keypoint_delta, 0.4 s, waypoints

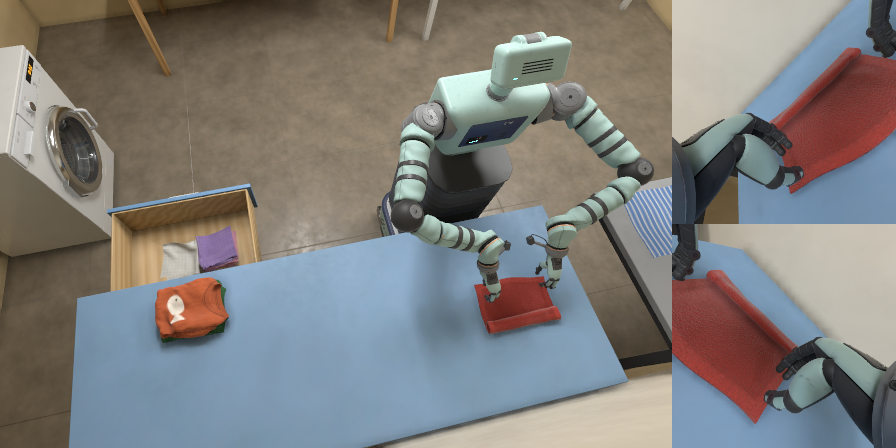R 506 1294 372, 6 100 2, 21 1 -98, 27, tips 13 19 104, 18 59 105, 3 59 105. L 690 1294 413, -7 100 -1, -21 0 98, 27, tips 13 -20 104, 18 -59 106, 4 -59 105. Base. Camera 2147, 0 90 43, 100 0 0

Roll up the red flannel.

R510532512499500500502498491t500500500i500500500m500500500 L512532497502501493500500501t500500500i500500500m500500500 B500500500
